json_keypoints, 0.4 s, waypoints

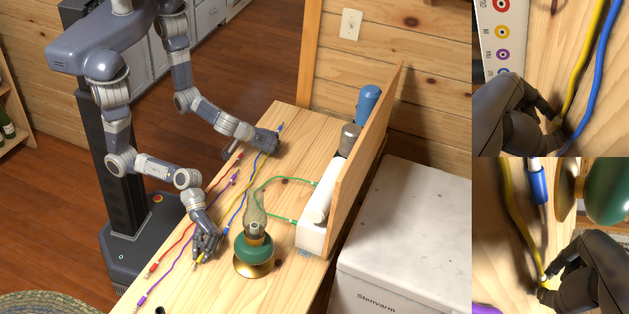R 443 -443 13, -7 -76 -64, 100 -9 0, 3, tips 14 33 125, 16 59 127, 6 43 74, -10 40 66, -22 39 60. L 506 85 13, 13 66 -74, -98 19 0, 5, tips 15 -32 124, 15 -62 125, 7 -43 74, -10 -40 66, -22 -39 60. Base. Camera 842 -1230 1235, -25 69 -68, 94 33 -1
{"right": {"points": [452.0, -351.8, 90.3, 431.8, -442.4, 13.3, 454.9, -444.5, 13.3], "thumb": [14.2, 32.7, 124.8], "index": [15.7, 58.6, 126.6], "middle": [6.4, 43.2, 74.2], "ring": [-10.0, 40.5, 66.1], "little": [-21.6, 38.8, 59.8]}, "left": {"points": [490.9, 5.5, 102.0, 493.9, 87.1, 13.2, 518.7, 82.3, 13.2], "thumb": [14.9, -32.3, 124.0], "index": [15.4, -61.7, 125.3], "middle": [6.7, -43.3, 74.0], "ring": [-10.0, -40.4, 65.9], "little": [-21.6, -38.7, 59.7]}, "base": [0.0, 0.0, 0.000]}

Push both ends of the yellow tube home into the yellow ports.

{"right": {"points": [451.9, -352.1, 89.7, 433.2, -442.6, 12.6, 453.2, -444.5, 12.5], "thumb": [17.1, 50.4, 118.0], "index": [18.8, 40.2, 118.9], "middle": [6.4, 43.2, 71.2], "ring": [-10.0, 40.5, 63.1], "little": [-20.6, 39.8, 57.8]}, "left": {"points": [490.9, 5.5, 101.1, 496.2, 86.5, 12.2, 516.3, 82.6, 12.2], "thumb": [15.1, -36.2, 124.1], "index": [15.5, -56.7, 124.8], "middle": [6.6, -43.5, 73.7], "ring": [-10.1, -40.7, 65.0], "little": [-21.4, -38.6, 59.7]}, "base": [-0.1, 0.0, 0.000]}
